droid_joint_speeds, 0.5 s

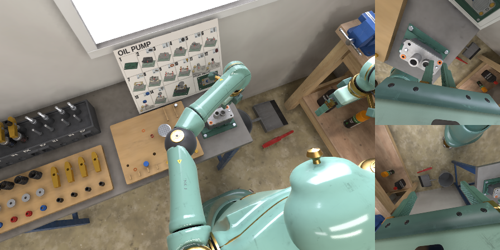R joints 59 93 -39 135 141 -120 84, 310 -382 235, 0 0 -100, 0 100 0, 110. L joints 85 -9 -84 57 111 -110 -59, 507 -87 110, 0 0 -100, 34 -94 0, 19. Torso joints 327. Base. Camera 189 211 953, 33 -13 -94, -38 -93 0

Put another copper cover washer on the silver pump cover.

[0.00, 0.01, 0.00, 0.00, 0.01, 0.00, -0.01, 0.00, 0.09, 0.66, 0.00, 0.61, 0.19, -0.08, 0.19, 0.82, -0.002, 0.000, 0.000, 0.000]
